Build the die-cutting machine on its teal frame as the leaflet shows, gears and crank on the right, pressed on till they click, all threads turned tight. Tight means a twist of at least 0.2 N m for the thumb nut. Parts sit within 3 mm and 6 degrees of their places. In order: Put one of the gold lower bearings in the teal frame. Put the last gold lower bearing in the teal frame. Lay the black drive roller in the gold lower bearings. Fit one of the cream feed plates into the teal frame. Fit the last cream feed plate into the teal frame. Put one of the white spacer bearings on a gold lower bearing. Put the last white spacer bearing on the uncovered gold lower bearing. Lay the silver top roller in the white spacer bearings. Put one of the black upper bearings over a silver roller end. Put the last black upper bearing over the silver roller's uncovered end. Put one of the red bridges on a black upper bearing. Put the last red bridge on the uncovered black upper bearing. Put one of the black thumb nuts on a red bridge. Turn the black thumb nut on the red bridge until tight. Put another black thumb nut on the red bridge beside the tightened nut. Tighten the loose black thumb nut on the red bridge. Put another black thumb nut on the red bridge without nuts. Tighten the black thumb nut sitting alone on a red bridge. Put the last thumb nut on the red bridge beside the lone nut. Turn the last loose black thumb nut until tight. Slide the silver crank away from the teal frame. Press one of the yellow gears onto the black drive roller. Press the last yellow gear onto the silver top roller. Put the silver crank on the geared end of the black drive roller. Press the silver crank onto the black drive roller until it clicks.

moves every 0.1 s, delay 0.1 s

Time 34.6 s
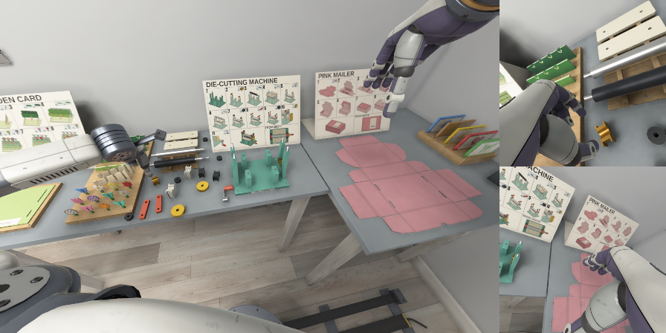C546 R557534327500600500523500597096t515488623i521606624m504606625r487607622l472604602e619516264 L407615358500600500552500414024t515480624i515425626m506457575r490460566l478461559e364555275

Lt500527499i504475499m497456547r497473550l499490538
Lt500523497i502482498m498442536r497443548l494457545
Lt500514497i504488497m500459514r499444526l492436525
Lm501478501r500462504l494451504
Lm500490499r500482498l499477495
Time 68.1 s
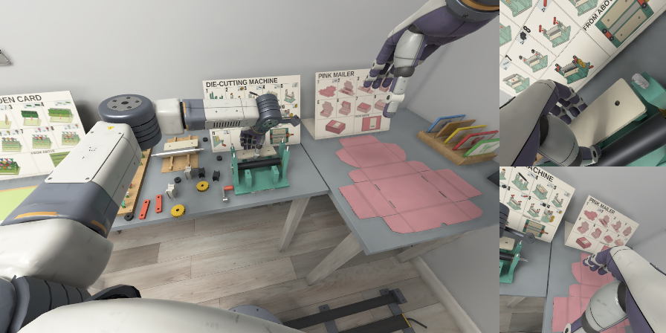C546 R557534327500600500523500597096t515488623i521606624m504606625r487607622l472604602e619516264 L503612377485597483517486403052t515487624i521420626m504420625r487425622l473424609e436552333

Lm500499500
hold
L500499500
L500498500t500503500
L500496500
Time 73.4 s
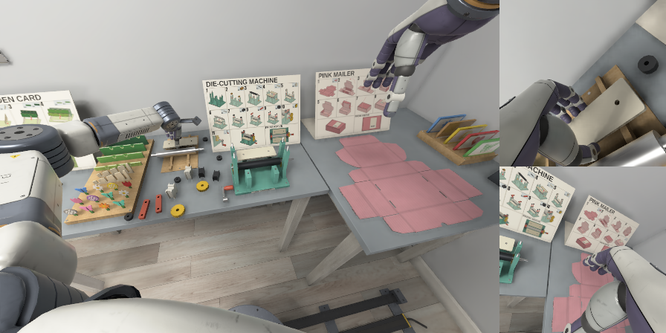C546 R557534327500600500523500597096t515488623i521606624m504606625r487607622l472604602e619515264 L417624409481598498521502402049t515484624i521420625m504420625r487424622l472423609e392558315

L519454465
L522456456502500500500
L527459453502500501500e484484483
L531462452
L538466454501500501500
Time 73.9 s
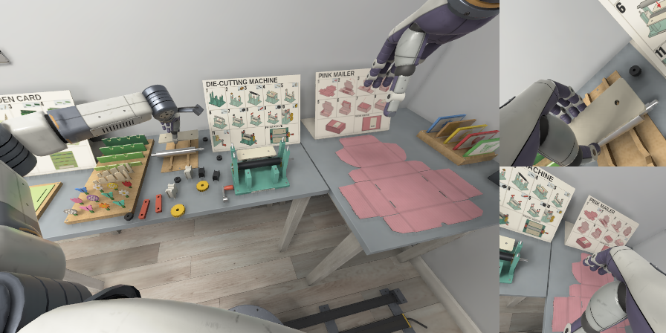C546 R557533327500600500523500597096t515488623i521606624m504606625r487607622l472604602e619515264 L428602390480598502521506402049t515484624i521420625m504420625r487425621l472424609e383550307

L544470456502500500500
L551476460502500500500
L556481465501500500500e524489523
L561487470501500501500e535488531
L564490472502500501500e543489534
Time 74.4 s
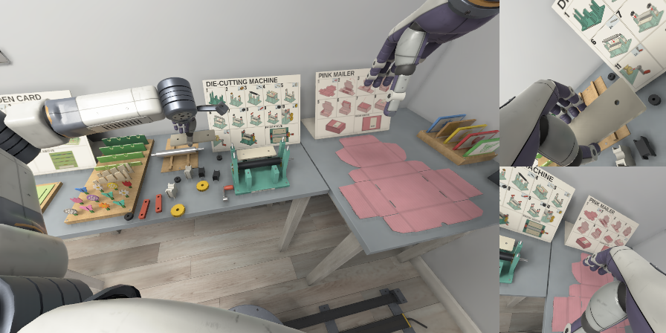C546 R557534327500600500523500597096t515488623i521606624m504606625r487607622l472604602e619516264 L451590370480598505521509403049t515484624i520420625m504420625r487425621l472424609e387546310

L566493473502500501500e549489534
L565493475502500500500t499480496i500511499m500506499e556484531
L565492475502501500500e562469525
L566491477503501500500e567455517
L562491482502500501500e569449507
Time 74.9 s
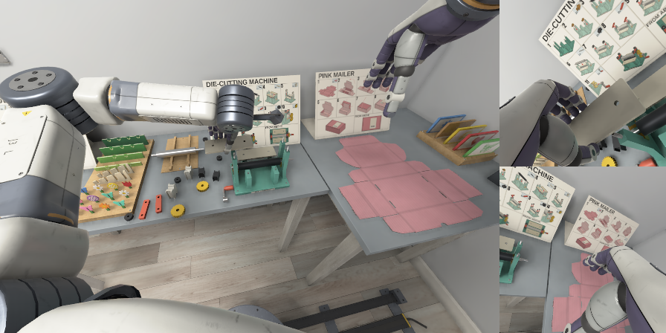C546 R557534327500600500523500597096t515488623i521606624m504606625r487607622l472604602e619515264 L483586357479597510520514403049t514483624i521420625m504419625r488426621l472424609e412538326

L558491490502500501500e566455500
L545494497e550473498
L526499499e528489499
L512509500t502481497m500508499r500501500e514503502
L508520501501500499500
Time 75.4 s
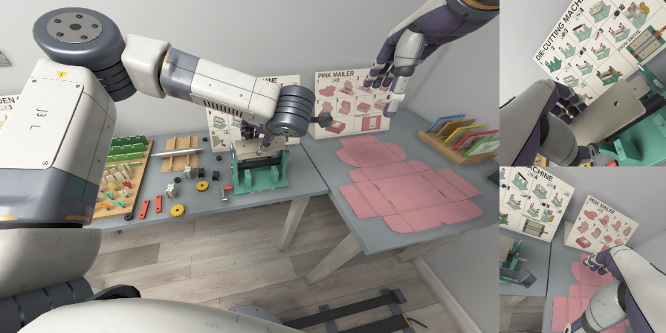C546 R557534327500600500523500597096t515488623i521606624m504606625r487607622l472604602e618515264 L505583353478597512520517403049t513483624i521420625m504419625r488427621l472424609e439520327

L507532501
L504539501
L501540500
L499537500e506519506
L499530499e506514504
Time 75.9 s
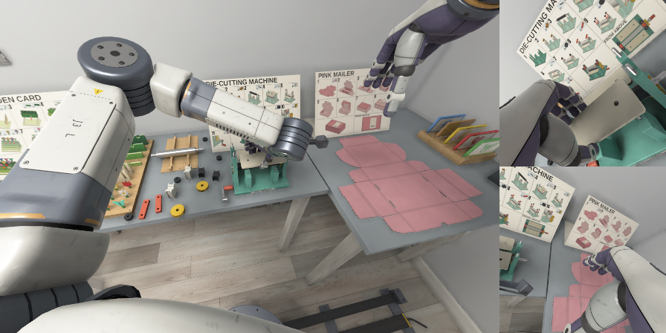C546 R557534327500600500523500597096t515488623i521606624m504606625r487607622l472604602e618515264 L508600353478597513520517404049t514483624i521420625m504419625r488428621l472424609e445529330

L500521500
L500512500
hold
Lt503480497
hold
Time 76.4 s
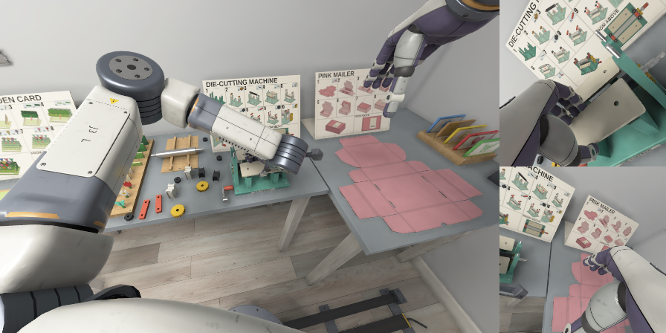C546 R557534327500600500523500597096t515488623i521606624m504606625r487607622l472604602e618515264 L508608353478597513520517404049t514483624i521420625m504419625r488428621l472424609e447534332

hold
L501503499500500501500
L501507499
L501508499500501501500
L500506500500501501500
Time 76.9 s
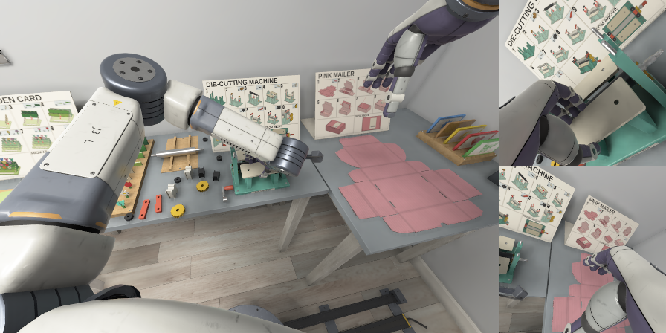C546 R557534327500600500523500597096t515488623i521606624m504606625r487607622l472604602e619515264 L508610353477597513520518404049t515483625i521420625m504419625r488428621l472424609e447535332

L500505500t500481496i500513499
L500505500
hold
hold
L500500500
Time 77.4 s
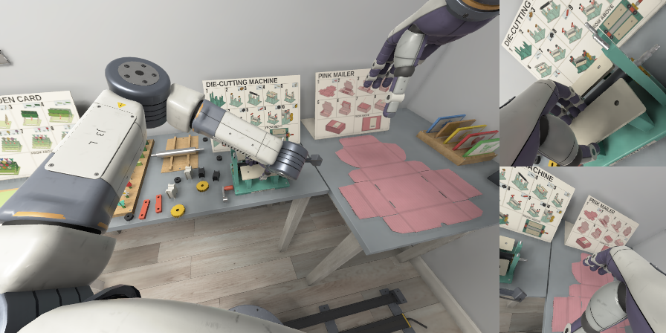C546 R557534327500600500523500597096t515488623i521606624m504606625r487607622l472604602e618515264 L508612353477596513519518403049t515483624i521420626m504419625r488428621l472424609e448536332

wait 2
L500501500t501490498i500506499m500504499
Lt500501500i500501500m500501500
Lt500502500i500498500m500498500r500498500l500498500
Lt500503500i500496500m500496500r500496500l500496500
hold
Lt500503500i500499500m500499500r500494500l500494500
Li500502500m500502500r500494500
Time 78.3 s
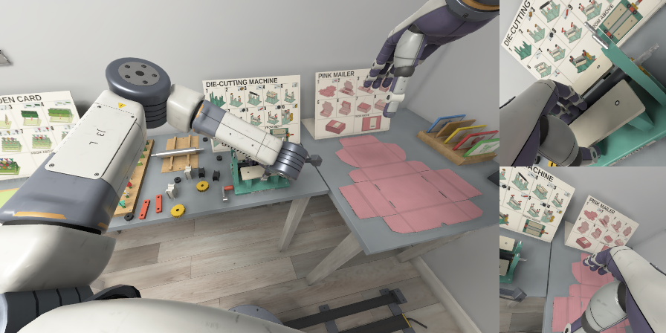C546 R557534327500600500523500597096t515488623i521606624m504606625r487607622l472604602e619515264 L508612353477596513519518403056t514487624i521416626m504416625r488424621l472420609e448536332

L500499500i500502500l500496500
L500498500
L500497500r500499501
L500495500r500499501
L500491500
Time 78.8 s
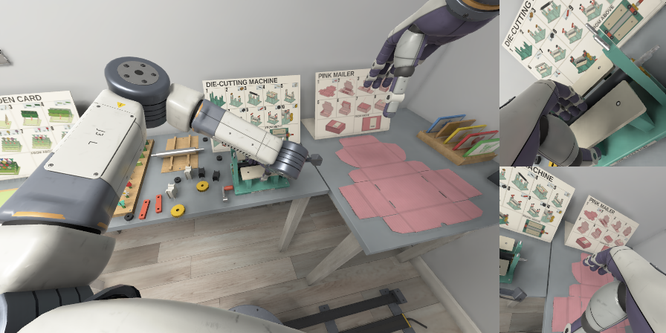C546 R557534327500600500523500597096t515488623i521606624m504606625r487607622l472604602e619515264 L508612353477596513519518403056t514489624i521418626m504418625r487418622l472415609e448536332

L500488500t501500500
L500486500
L500489500
L500494500e501492498
Le501496499
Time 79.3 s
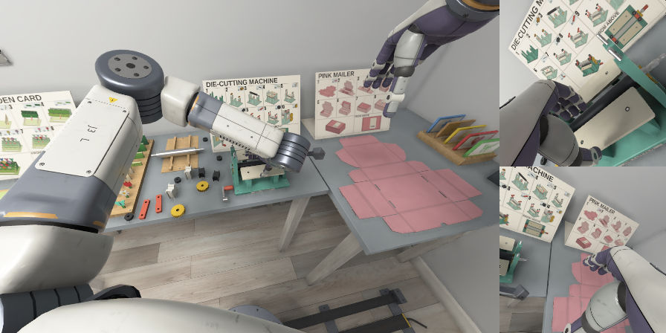C546 R557534327500600500523500597096t515488623i521606624m504606625r487607622l472604602e619515264 L508606353477596513519518403056t515489624i521418626m504418625r487418622l472415609e447533331

hold
hold
L499487500t500495500i500504500m500505500r500505500l500505500
L497474501500502500500
L484464503498511500500t500495500i500505500m500505500r500505500l500505500
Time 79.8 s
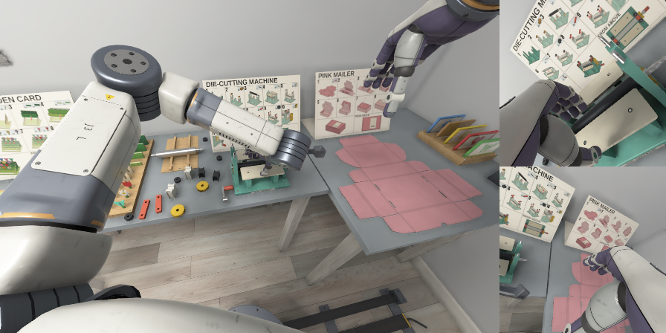C546 R557534327500600500523500597096t515488623i521606624m504606625r487607622l472604602e618515264 L508603353477596513519518403052t515487624i521420626m504420625r488420622l472418609e447532331

L470464505496521500500t500499500i500501500m500501500l500503500e438477487
L457470508495528499500t500494499i500504499m500502499e417482479
L453479509494532498500t500498500i500502500m500501500
L451486509494533499500t500494500i500505500m500503500
L452490510494534499500t499500500i500501500m501500500
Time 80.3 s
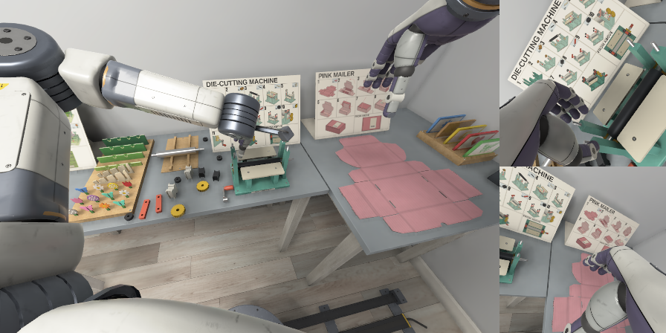C546 R557534327500600500523500597096t515488623i521606624m504606625r487607622l472604602e619516264 L491588357484598514478510403042t515481624i521425625m504424625r488424622l472422609e416524323

L452495510494533499500t500501500i500499500
L452499510494533499500m500499500
L453503509494532499500
L456506510494531499500t500501500e467520468
L457515510495531498500e477518475
